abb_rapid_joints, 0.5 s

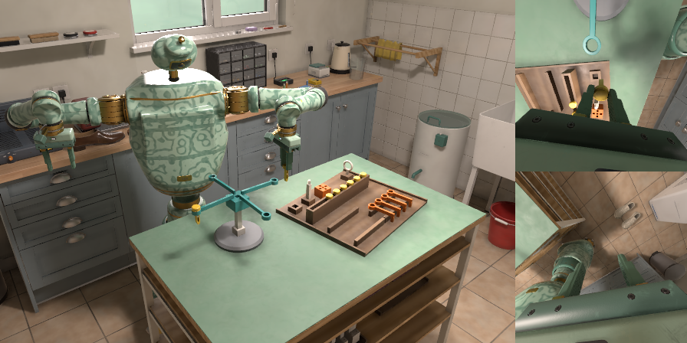R joints 106 84 -75 123 162 -144 98, 336 -394 274, -2 0 -100, 1 -100 0, 60. L joints 106 79 -89 124 137 -120 12, 373 360 207, 1 1 -100, -96 -27 -1, 25. Torso joints 340. Base. Camera 1694 -28 904, -87 18 -47, 21 98 -1
T_ROB_R: MoveAbsJ [106.4,84.3,-74.7,123.0,162.4,-143.9,97.8], vmax, fine, tool0;
T_ROB_R: g_MoveTo 59.9;
T_ROB_L: MoveAbsJ [106.4,78.9,-89.2,124.0,137.4,-120.0,12.3], vmax, fine, tool0;
T_ROB_L: g_MoveTo 25.3;
Set_torso [339.8];
Set_base [0.0,0.0,0.0];

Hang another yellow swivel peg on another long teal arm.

T_ROB_R: MoveAbsJ [106.4,84.3,-74.7,123.0,162.3,-143.9,97.7], vmax, fine, tool0;
T_ROB_L: MoveAbsJ [115.0,55.9,-88.1,131.5,148.8,-117.9,38.3], vmax, fine, tool0;
T_ROB_L: g_MoveTo 0.3;
